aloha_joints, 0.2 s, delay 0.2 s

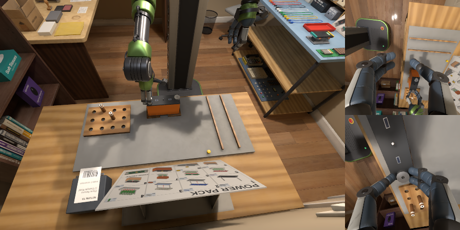R joints 8 37 33 3 -109 3, 575 -281 126, 1 1 -100, 98 -19 1, 27, tips 0 -23 145, 12 21 146, -12 21 146. L joints -21 -6 123 -13 -80 -161, 455 103 306, 0 -1 -100, 100 0 0, 30, tips 0 24 145, 12 -23 146, -12 -23 147. Torso joints 840. Base. Camera 1040 -245 688, -54 9 -84, 11 99 3
[-0.364, -0.098, 2.151, -0.226, -1.388, -2.810, 0.23, 0.000, 0.024, 0.145, 0.012, -0.023, 0.146, -0.012, -0.023, 0.147, 0.135, 0.645, 0.575, 0.047, -1.902, 0.047, 0.21, 0.000, -0.023, 0.145, 0.012, 0.021, 0.146, -0.012, 0.021, 0.146, 0.840, 0.000, 0.000, 0.000]

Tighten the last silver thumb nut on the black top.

[-0.364, -0.098, 2.151, -0.225, -1.388, -2.810, 0.24, 0.000, 0.023, 0.145, 0.012, -0.022, 0.146, -0.012, -0.023, 0.147, 0.011, 0.481, 0.859, -0.564, -1.741, -0.953, 0.22, 0.000, -0.022, 0.145, 0.012, 0.022, 0.146, -0.012, 0.022, 0.146, 0.840, 0.000, 0.000, 0.000]
